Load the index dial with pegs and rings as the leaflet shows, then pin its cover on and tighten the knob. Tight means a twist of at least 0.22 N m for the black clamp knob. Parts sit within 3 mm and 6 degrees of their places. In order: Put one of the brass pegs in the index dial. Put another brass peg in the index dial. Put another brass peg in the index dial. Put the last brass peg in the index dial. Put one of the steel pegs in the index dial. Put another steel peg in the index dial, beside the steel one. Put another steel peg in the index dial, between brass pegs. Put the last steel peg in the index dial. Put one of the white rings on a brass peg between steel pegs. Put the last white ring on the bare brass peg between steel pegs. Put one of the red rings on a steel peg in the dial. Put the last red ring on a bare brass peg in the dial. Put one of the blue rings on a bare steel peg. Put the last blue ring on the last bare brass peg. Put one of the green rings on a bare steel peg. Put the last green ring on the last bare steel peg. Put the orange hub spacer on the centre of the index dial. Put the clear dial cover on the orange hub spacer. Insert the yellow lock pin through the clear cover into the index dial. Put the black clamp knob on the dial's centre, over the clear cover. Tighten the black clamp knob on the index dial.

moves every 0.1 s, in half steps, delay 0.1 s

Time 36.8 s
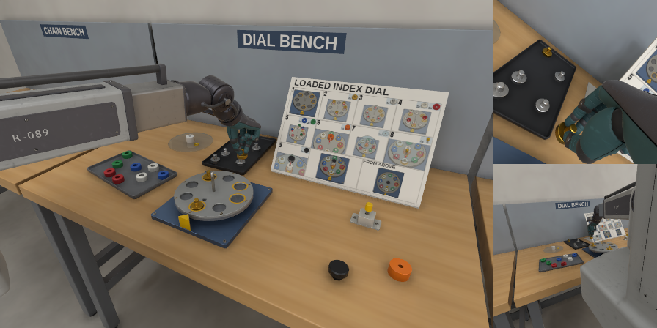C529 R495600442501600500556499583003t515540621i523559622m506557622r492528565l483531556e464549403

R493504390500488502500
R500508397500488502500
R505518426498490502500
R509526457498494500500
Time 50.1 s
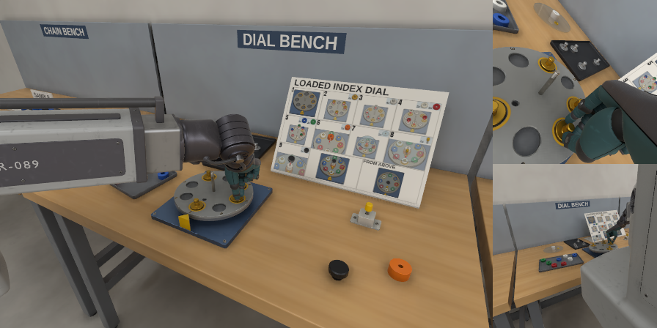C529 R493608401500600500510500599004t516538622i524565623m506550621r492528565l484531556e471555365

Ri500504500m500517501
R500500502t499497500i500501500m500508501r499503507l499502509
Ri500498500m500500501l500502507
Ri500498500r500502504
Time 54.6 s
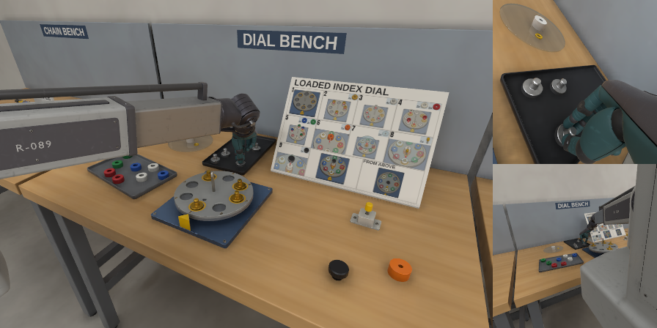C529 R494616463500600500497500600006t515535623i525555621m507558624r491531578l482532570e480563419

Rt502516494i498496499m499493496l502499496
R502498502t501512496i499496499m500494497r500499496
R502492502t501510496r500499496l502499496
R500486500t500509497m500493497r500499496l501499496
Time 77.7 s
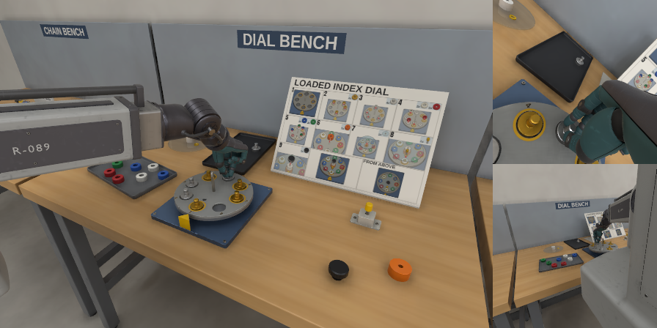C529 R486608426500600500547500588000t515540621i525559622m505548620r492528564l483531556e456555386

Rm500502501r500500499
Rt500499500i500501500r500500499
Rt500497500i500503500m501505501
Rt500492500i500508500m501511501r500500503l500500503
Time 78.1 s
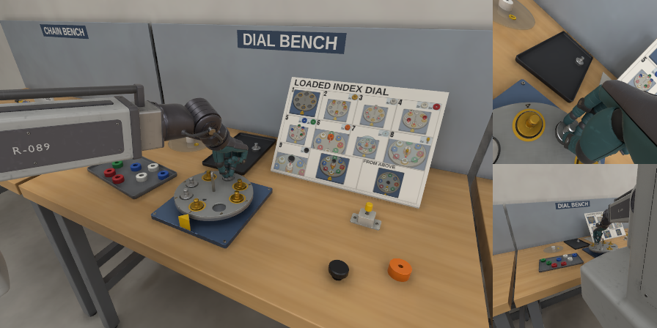C529 R486608426500600499547500588002t516538622i526561622m506549620r492528565l483531556e456555386

Rt500493500i499508500m501516501l500500508
Ri498505500m500516501r499502508l500500507
Rm500509501r499501506l499501509
R500496500i499499500m500501501
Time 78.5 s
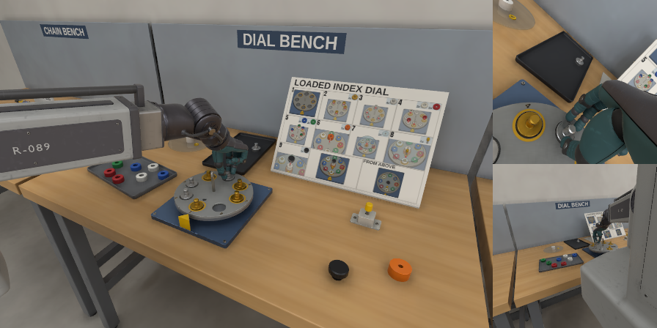C529 R486608426500600499547500588019t515532622i525568622m507563622r492528568l483530561e456555386

R502478500i499498501m500497501r500501503l500501505
R503458506t500498500i500502500m500500501r500502504l500502505
R512456532i500499500m500499500
R523466561i500498500l500501502
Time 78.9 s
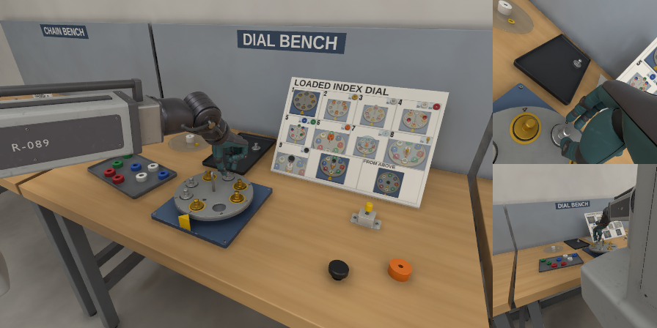C529 R486603427500600499547500588022t515530621i524568623m507566623r492530576l482531569e456551386

R530482584
R533492595
R535502597
R535506595
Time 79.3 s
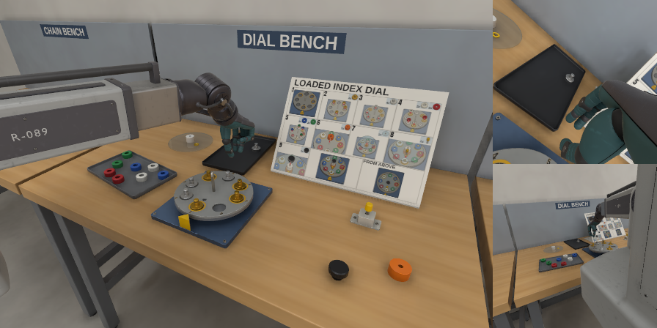C529 R492598443500600499547501588022t515529622i524566623m507566623r492532578l481532570e463547401

R535510595
R535514595
R533516597
R533520595
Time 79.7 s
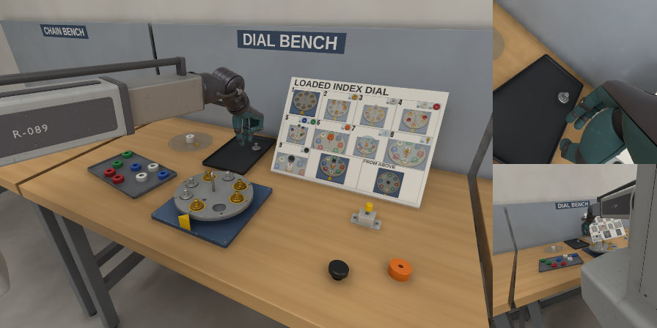C529 R499600464500600499547501588022t515529622i524566623m507566623r492532578l481532570e472548421

R533524591
R530526582
R519528557
R511530529
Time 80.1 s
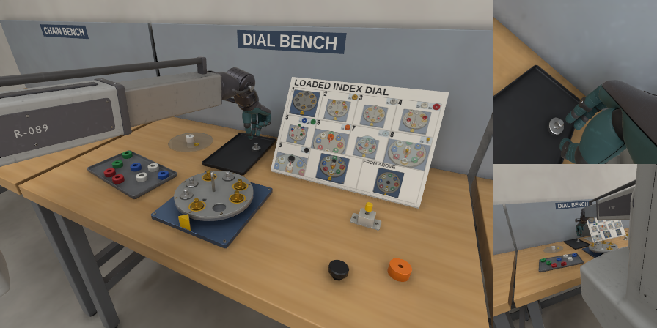C529 R506604484500600499547501588022t515529622i524566623m507566623r492532578l481532570e479553440

R505520511
hold
hold
hold
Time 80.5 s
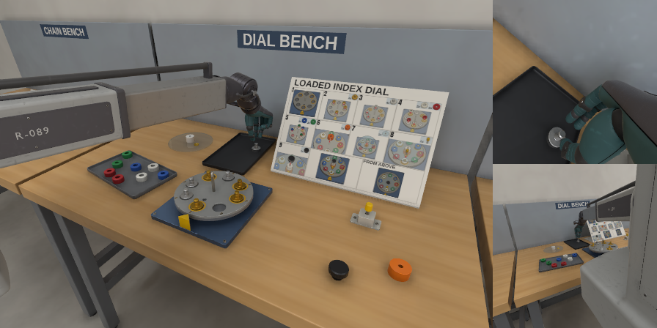C529 R507608488500600499547501588022t515529622i524566623m507566623r492532578l481532570e481556443

R500508498
R500518498
R502526500
R502530500
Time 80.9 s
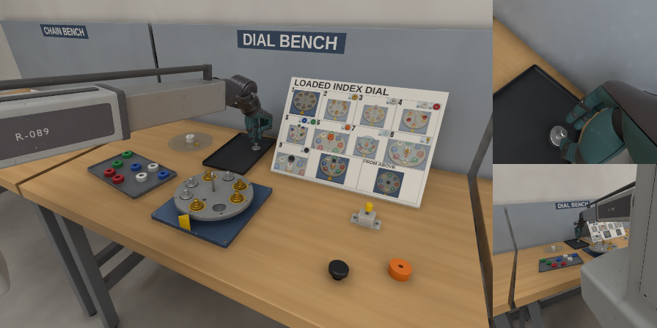C529 R507610487500600499547501588022t515529622i524566623m507566623r492532578l481532570e481558443

R500528498
R500522498
hold
hold
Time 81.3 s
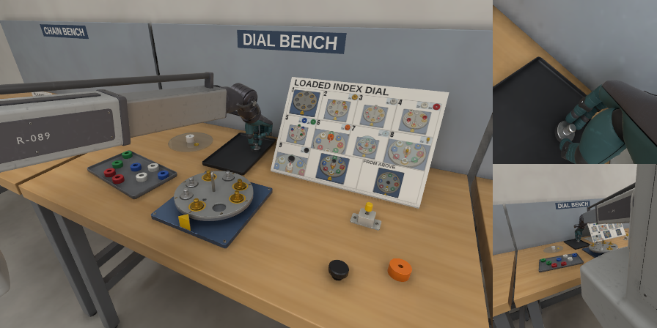C529 R507616487500600499547501588022t515529622i524566623m507566623r492532578l481532570e481563443

R500500500i500497500m500498500
Rt500504500i500494499m500495500
Ri500494499
Ri500495499m500495500
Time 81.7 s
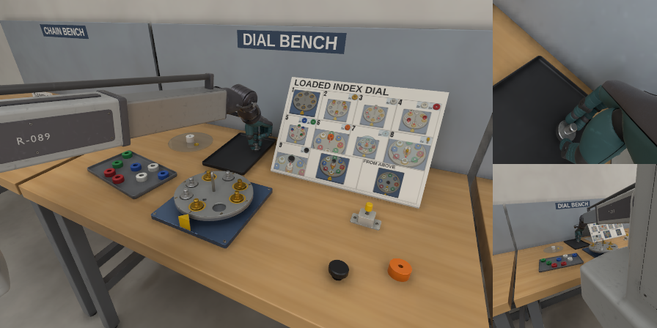C529 R507616487500600499547500588021t515529621i524565623m507565623r492532578l481532570e481563443

Rt500503501i500498500m500495500
Rt500503501i500499500m500495500
Rt500504500i500499500m500495500
Rt499505500i500497499m500494500
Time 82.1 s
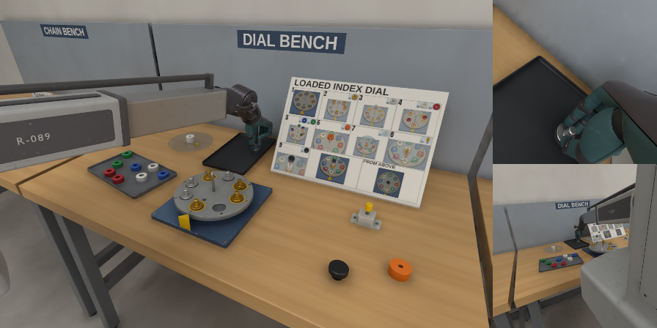C529 R507616487500600499547501588010t516534622i524560622m507558623r492532578l481532570e481563443

Rt499503500i500495499m500499500
Rt500501499i500501500m500499499
Rt501507497i499499500m499497498r500499499
Rt502513495i498496499m499493497r500499496l501499496
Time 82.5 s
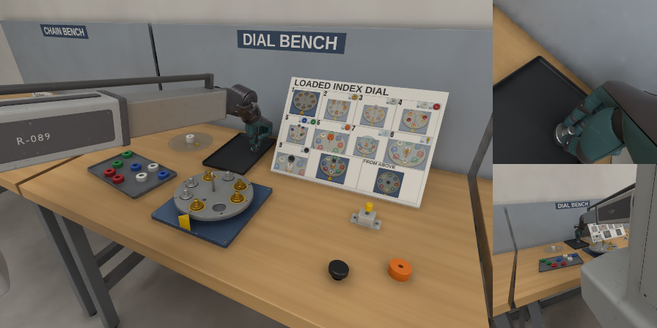C529 R507616487500600499547501588006t515535623i524558622m507555623r492532578l481532570e481563443

Rt502514495i499493498l502499496
R502492500i499492498r500499496
R502484500t502509497m500501501r500499496l502500496
R500474500r500499496l502500496
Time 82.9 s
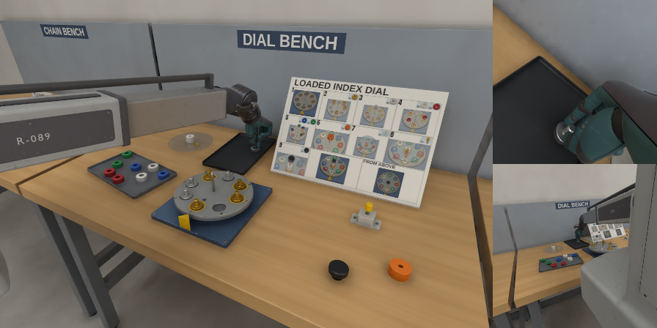C529 R507616487500600499547501588001t515539621i524560622m506550621r492531575l482531567e481563443

R500468500t502508497r500499496
R500466500r500499496l501499496
R502470500t502510495i498491497m500499499r500499496l500499496
R502482502t503512495i497490497r500499496
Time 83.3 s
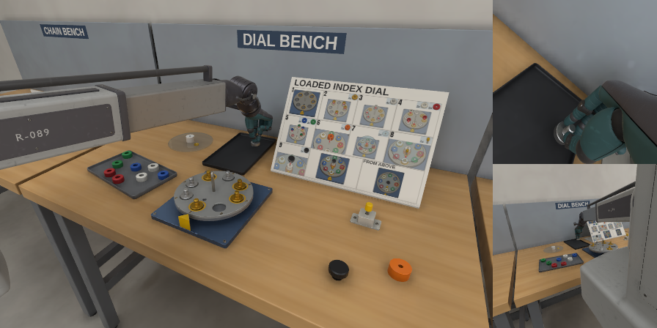C529 R507610487500600499547500588001t515539621i524559622m506550622r492529570l484531562e481557443

Ri497489497r500499496l500500498
R500500500r500500496l500501498
Ri498488496
Ri498489497
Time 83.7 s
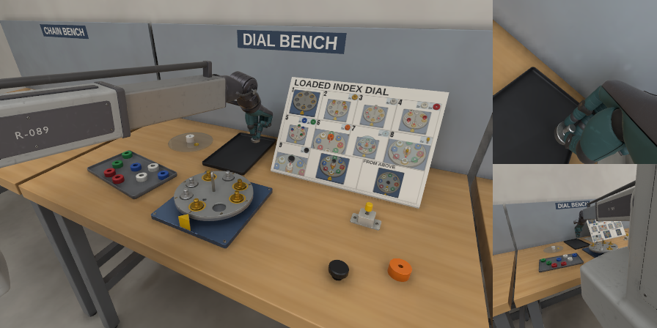C529 R507607487500600499547501588000t514539621i524559622m506550621r492528566l483530558e481555443

Rr500501497
R500488498
R499470492500498500500
R492462469500492500500
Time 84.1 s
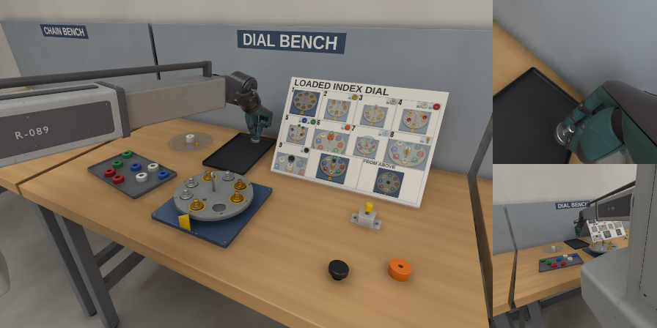C529 R507606487500600499547501588000t514539621i524559622m506550621r492529564l483531556e481555443

R482466433500484500500t504512495m500501501
R477474407500478500500
R472482396500476502500
R472486394500474502500
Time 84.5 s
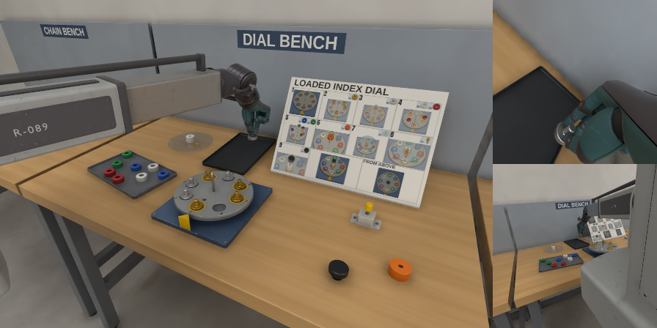C529 R504600477501600500540500592000t514539621i524559622m506550621r492529564l483531556e479549430

R473488392500474502500
R473492392500474502500
R473494392498472500500
R471496392498472500500
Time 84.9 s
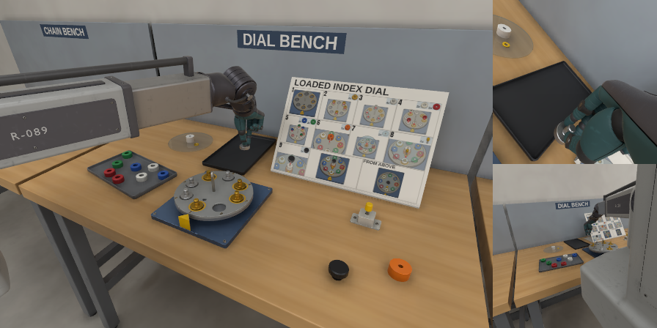C529 R498597451500600500519500598000t514539621i524559622m506550622r492529564l483531556e476546407

R471498392498474502500
R473498392498474502500
R473500392498474502500i498488496
R473504392498474502500
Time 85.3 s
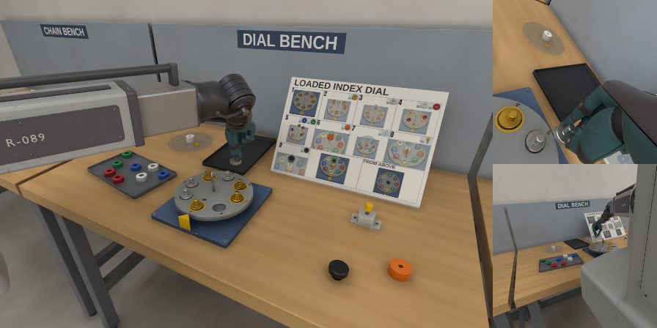C529 R491596427501600500499500600000t514539621i524559622m506550622r492529564l483531556e473546387

R473506392498472502500
R472510396498474502500
R474518402498476502500
R481526425498480502500
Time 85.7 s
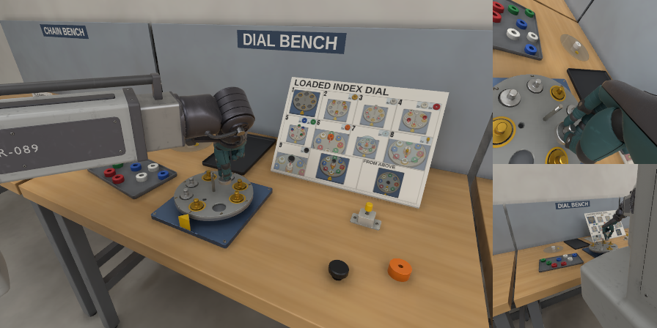C529 R485597404501600501480500598000t514540621i525558622m506550622r492529564l483531556e471546368

R493536461
R499532488498496502500
R500516500
hold
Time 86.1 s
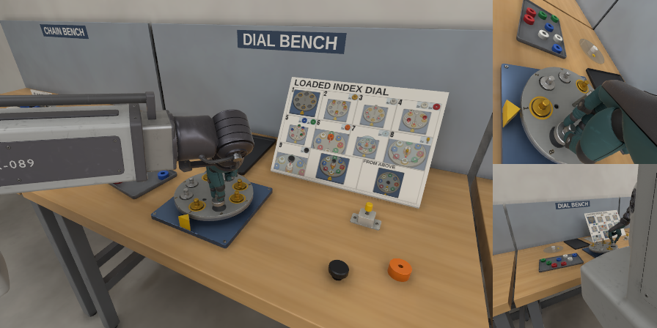C529 R482604393500600500471500596000t514540621i525558622m506551622r492529564l483531556e470552360

hold
R502504500t505512495i496488496
R502508500
R502510500
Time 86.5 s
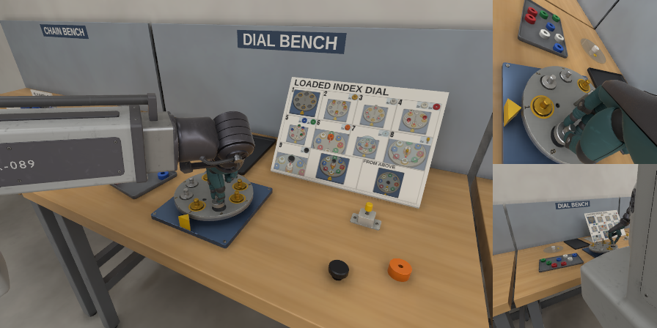C529 R482605393500600500471500596000t515540621i524558622m506550622r492529564l483531556e471552360

R502512502
R500514502t504511496i499488497m501501501
R500512502
Ri498486496
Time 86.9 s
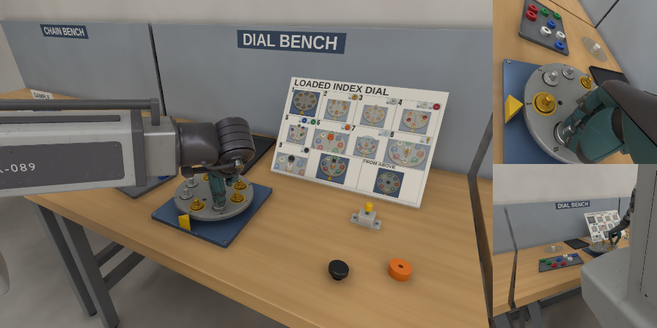C529 R482607393500600500471500596000t516540621i523560622m506550622r492529564l483531556e471554360

R502502500i497488496m500501500
hold
hold
Rt502509497i498492498r500500499
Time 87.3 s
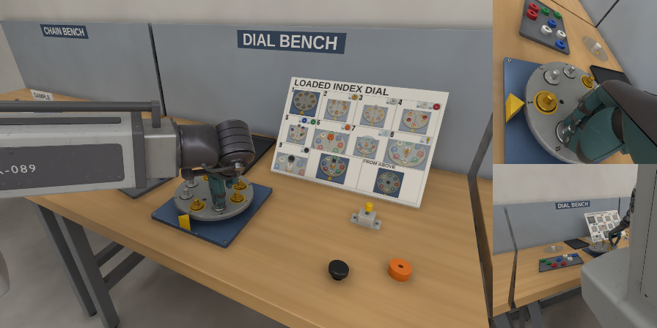C529 R482608393500600500471500596000t516539621i524559622m506550622r492529564l483531556e471555360

Rt501503499i499497499m500501500r500500499
R500498502t500499500i500501500r499500500
Rr499500500
Rt500499500m500502501r500500499
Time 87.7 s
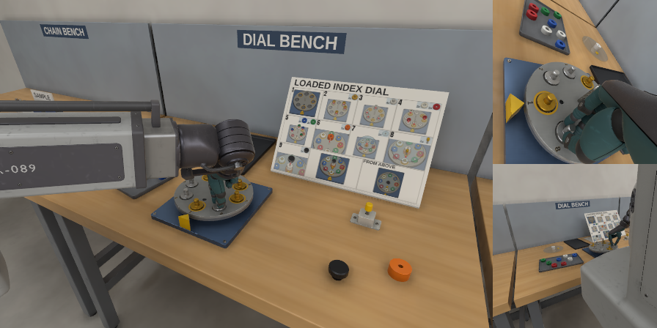C529 R482608393500600500471500596002t516538622i524560622m506550622r492529564l483531556e471555360

Rt500499500i500501500r500500499
Rt500497500i500502501m500504501
Rt500494500i500507501m500512501r500500503l500499504
Rt500494500i499508500m500515500l500500505
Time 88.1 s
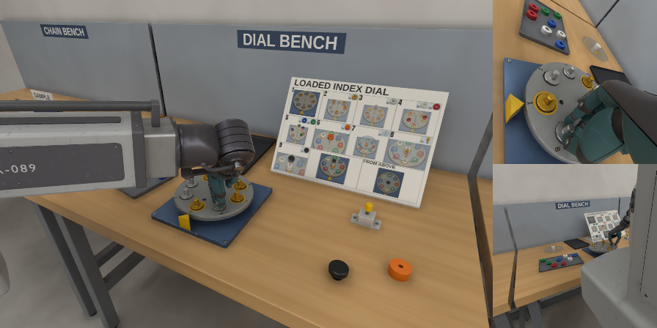C529 R482608393500600500471500596007t516536622i524563623m506553622r492529564l483531556e471555360

Ri499503500m501515499r499501509l500501509
Ri500498499m500505500l500501505
R502496502m500499500r499501504l500500506
R502474504i500498500m500497501r500501503l500500505
